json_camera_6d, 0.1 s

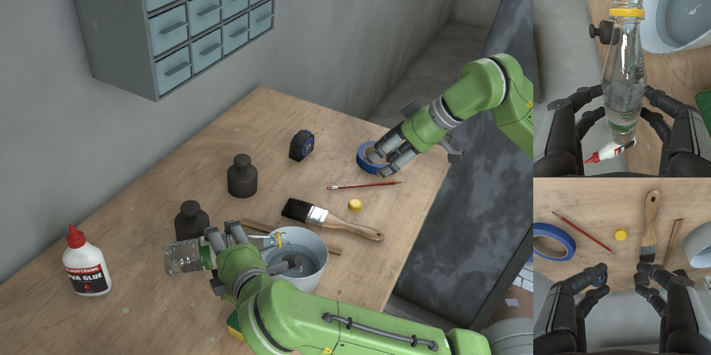R 232 -40 898, -51 45 73, -53 51 -68, 40, tips 18 -28 147, 18 28 146, -18 28 147, -18 -28 147. L -75 128 765, -35 -17 92, 17 96 24, 50, tips 19 35 146, 18 -32 146, -18 -31 146, -18 34 146. Camera 1581, 3 -76 -65
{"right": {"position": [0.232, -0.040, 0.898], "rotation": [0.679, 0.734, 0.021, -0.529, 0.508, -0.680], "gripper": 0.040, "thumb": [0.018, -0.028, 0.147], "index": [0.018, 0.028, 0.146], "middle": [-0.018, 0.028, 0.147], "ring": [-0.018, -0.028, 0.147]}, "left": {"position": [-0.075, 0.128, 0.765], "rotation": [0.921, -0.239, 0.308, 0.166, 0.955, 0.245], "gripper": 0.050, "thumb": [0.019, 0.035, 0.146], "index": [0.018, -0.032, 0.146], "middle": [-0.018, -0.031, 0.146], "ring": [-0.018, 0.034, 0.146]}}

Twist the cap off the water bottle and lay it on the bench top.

{"right": {"position": [0.232, -0.040, 0.898], "rotation": [0.678, 0.734, 0.021, -0.529, 0.508, -0.680], "gripper": 0.040, "thumb": [0.019, -0.028, 0.147], "index": [0.018, 0.029, 0.146], "middle": [-0.018, 0.028, 0.147], "ring": [-0.018, -0.028, 0.147]}, "left": {"position": [-0.075, 0.127, 0.765], "rotation": [0.921, -0.237, 0.309, 0.164, 0.955, 0.246], "gripper": 0.036, "thumb": [0.019, 0.018, 0.142], "index": [0.018, -0.010, 0.140], "middle": [-0.018, -0.010, 0.140], "ring": [-0.018, 0.011, 0.140]}}
